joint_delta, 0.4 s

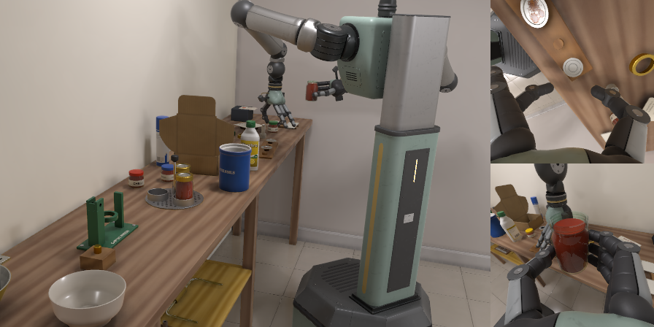R joints 27 58 -52 127 -19 4 143, 453 -5 224, 30 93 -20, 95 -31 1, 47, tips 0 -34 145, 23 30 146, 0 31 147, -23 31 146. L joints 109 33 -128 113 -60 5 -3, 470 183 97, -1 0 -100, 98 20 -1, 56, tips 0 38 134, 23 -101 131, 0 -36 136, -23 -102 129. Torso joints 691. Base. Camera -1391 1380 590, 83 -48 -29, -49 -87 4

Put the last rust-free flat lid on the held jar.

R499500499500501501499485t500533488i500483496m500481495r500481495 L434506508470508453478501t500500500i500498498m500500500r500500500 T501 B500500500
